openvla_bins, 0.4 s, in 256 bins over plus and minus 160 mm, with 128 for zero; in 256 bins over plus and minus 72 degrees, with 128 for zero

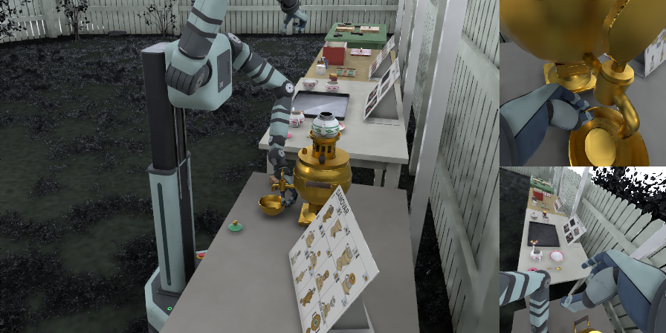R 153 -491 1632, -21 66 72, 86 -22 45, 43, tips 13 1 104, 13 77 105, 5 37 62, -8 34 56. L 136 145 1722, -35 89 -30, -94 -33 12, 0, tips 13 -34 104, 18 -43 105, 4 -43 105, -10 -39 101. Base. Camera 1611, 0 -90 -44

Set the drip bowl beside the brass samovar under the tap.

128 128 128 128 128 128 137 128 128 128 128 128 128 128 128 128 128 128 128 127 132 129 128 127 129 0 128 128 128 128 128 128 128 128 128 128 128 128 128 128 128
